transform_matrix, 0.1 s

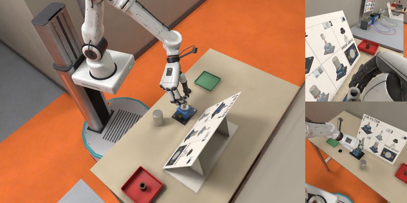R 602 -85 144, 44 -7 -89, -15 -99 0, 25, tips 22 42 177, 34 88 178, 8 88 178, -14 61 80, -31 59 73. Base. Camera 809 -790 1103, -29 53 -80, 92 38 -9
matrix: 0.884 -0.148 0.443 0.602 -0.130 -0.989 -0.070 -0.085 0.448 0.005 -0.894 0.144; gripper: 0.025; thumb: 0.022 0.042 0.177; index: 0.034 0.088 0.178; middle: 0.008 0.088 0.178; ring: -0.014 0.061 0.080; little: -0.031 0.059 0.073
base: 0.000 0.000 0.000

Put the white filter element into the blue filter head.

matrix: 0.885 -0.147 0.442 0.602 -0.129 -0.989 -0.070 -0.085 0.448 0.004 -0.894 0.130; gripper: 0.009; thumb: 0.022 0.048 0.175; index: 0.033 0.086 0.178; middle: 0.008 0.085 0.177; ring: -0.014 0.062 0.079; little: -0.030 0.059 0.073
